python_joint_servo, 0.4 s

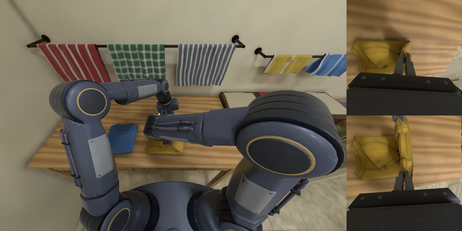R joints -65 32 -14 111 -36 59 71, 356 4 979, 34 -26 -90, -1 -96 27, 4. L joints -24 38 -2 85 -4 59 24, 498 4 978, 0 -27 -96, -1 -96 27, 6. Torso joints 491. Base. Head 0 49. Camera 51 1 1502, 66 0 -75, 0 -100 0
right.servo_j([-1.128, 0.562, -0.245, 1.936, -0.629, 1.029, 1.231])
right.gripper.move(0.004)
left.servo_j([-0.412, 0.670, -0.027, 1.475, -0.064, 1.025, 0.418])
left.gripper.move(0.006)
torso.move(0.491)
base.move(0.000, 0.000, 0.000)
head.move(0.000, 0.851)

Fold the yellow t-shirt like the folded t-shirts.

right.servo_j([-1.166, 0.712, -0.220, 1.814, -0.603, 1.073, 1.274])
right.gripper.move(0.001)
left.servo_j([-0.288, 0.624, -0.011, 1.554, -0.026, 0.970, 0.287])
left.gripper.move(0.007)
head.move(-0.002, 0.851)
